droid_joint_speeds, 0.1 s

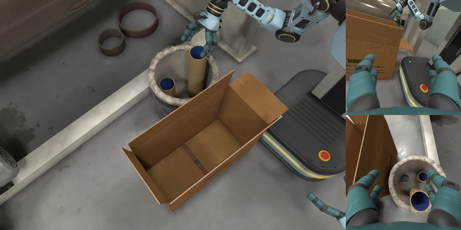R joints -17 11 63 125 55 -97 59, 316 -506 542, 62 5 -78, -4 -99 -10, 97, tips 19 -57 131, 19 57 131, -19 57 131, -19 -57 131. L joints 7 38 -20 78 118 -97 -2, 344 164 469, -31 -94 -16, -93 26 25, 112, tips 19 66 131, 19 -66 131, -19 -66 131, -19 66 131. Torso joints 333. Camera 791 -46 1356, -24 -33 -91, -76 65 -4

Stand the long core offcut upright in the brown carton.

[-0.22, -0.51, 0.36, -0.06, -0.03, 0.43, -0.41, 0.13, 0.000, 0.000, 0.000, 0.000, 0.000, 0.000, 0.000, 0.000, 0.000, 0.000, 0.000, 0.000, 0.01, 0.00, 0.00, -0.01, 0.00, 0.00, 0.00, 0.00, 0.000, 0.000, 0.000, 0.000, 0.000, 0.000, 0.000, 0.000, 0.000, 0.000, 0.000, 0.000, 0.000]
